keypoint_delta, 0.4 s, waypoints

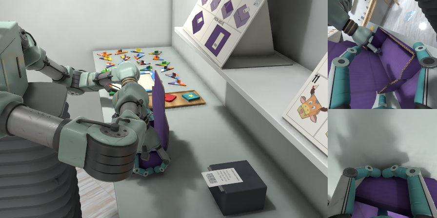R -25 615 835, 25 97 2, -89 22 41, 10, tips 0 -12 133, 10 3 130, -13 9 132. L -95 544 1011, 15 35 -93, -88 47 3, 142, tips 0 83 146, 54 -31 150, -81 -47 139. Base. Camera 1386, 0 44 90, 100 -1 0

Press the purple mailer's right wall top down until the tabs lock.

R479504498545475511556483507t501501499i498502500m501499499 L500500498523488499477511501t501487504i491505501m516513508 B500500500
